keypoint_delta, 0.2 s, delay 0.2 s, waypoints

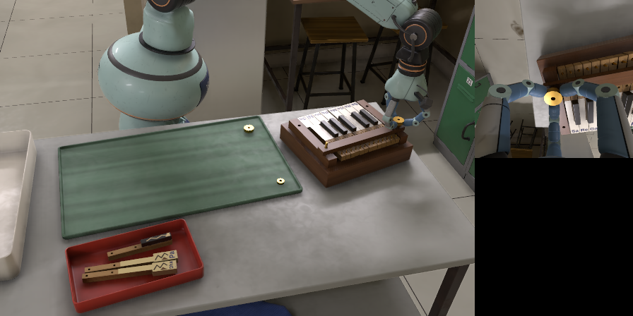R 407 728 1048, 0 100 0, -96 0 28, 24, tips 0 -21 133, 18 8 133, -16 10 132. Base. Camera 818, 1 63 78, 100 -1 0

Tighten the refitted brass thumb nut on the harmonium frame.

R500500500507499505493499497t500498500i502502500m498501500 B500500500
